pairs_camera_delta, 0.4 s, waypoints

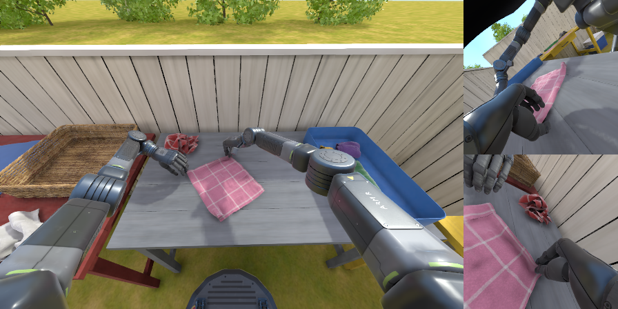R -14 4 801, -8 65 76, -76 -53 37, 0, tips 15 46 125, 23 52 126, 6 51 127, -13 47 122, -28 49 109. L -237 84 699, 39 72 58, -88 11 45, 30, tips 15 -24 124, 21 -69 125, 4 -70 125, -13 -70 122, -28 -71 109. Base. Head 0 43. Camera 1383, 0 -70 -71

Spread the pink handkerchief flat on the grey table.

R: position x=-5 y=-4 z=+1 rotation rx=+0.0 ry=+0.0 rz=-0.1 grip=+33 thumb thumb_x=+0 thumb_y=-26 thumb_z=+0 index index_x=-1 index_y=+20 index_z=+0 middle middle_x=-3 middle_y=+21 middle_z=-2 ring ring_x=+0 ring_y=+25 ring_z=+0 little little_x=-1 little_y=+25 little_z=+0 | L: position x=+0 y=+0 z=+0 grip=-1 thumb thumb_x=+0 thumb_y=+0 thumb_z=+0 index index_x=+0 index_y=+0 index_z=+0 middle middle_x=+0 middle_y=+0 middle_z=+0 ring ring_x=+0 ring_y=-1 ring_z=+0 little little_x=+0 little_y=+0 little_z=+0 | base forward=+0 left=+0 turn_left=+0.0
